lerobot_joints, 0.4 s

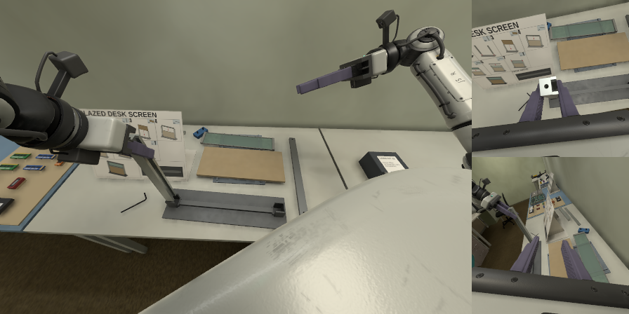R joints -8 72 33 88 -48 85 -34, 440 -413 364, 45 80 -39, 68 -59 -44, 50. L joints 75 30 -59 119 -113 96 45, 473 49 294, 42 -27 -87, -54 -84 0, 28. Torso joints 400. Base. Head -28 50. Camera 138 -36 584, 57 -30 -77, -47 -88 0
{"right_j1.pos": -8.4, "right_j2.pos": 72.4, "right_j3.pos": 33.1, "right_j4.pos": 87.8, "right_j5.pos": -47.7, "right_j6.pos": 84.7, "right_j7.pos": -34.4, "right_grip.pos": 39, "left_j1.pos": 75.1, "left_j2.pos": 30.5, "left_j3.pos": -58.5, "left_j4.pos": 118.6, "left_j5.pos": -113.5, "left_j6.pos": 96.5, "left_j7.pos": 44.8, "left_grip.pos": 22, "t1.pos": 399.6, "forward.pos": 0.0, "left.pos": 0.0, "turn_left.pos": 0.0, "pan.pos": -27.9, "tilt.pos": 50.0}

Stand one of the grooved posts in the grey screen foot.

{"right_j1.pos": -8.5, "right_j2.pos": 72.4, "right_j3.pos": 33.2, "right_j4.pos": 87.8, "right_j5.pos": -47.7, "right_j6.pos": 84.7, "right_j7.pos": -34.4, "right_grip.pos": 39, "left_j1.pos": 72.4, "left_j2.pos": 31.3, "left_j3.pos": -60.2, "left_j4.pos": 119.7, "left_j5.pos": -116.3, "left_j6.pos": 94.3, "left_j7.pos": 44.9, "left_grip.pos": 0, "t1.pos": 399.6, "forward.pos": 0.0, "left.pos": 0.0, "turn_left.pos": 0.0, "pan.pos": -27.8, "tilt.pos": 50.0}
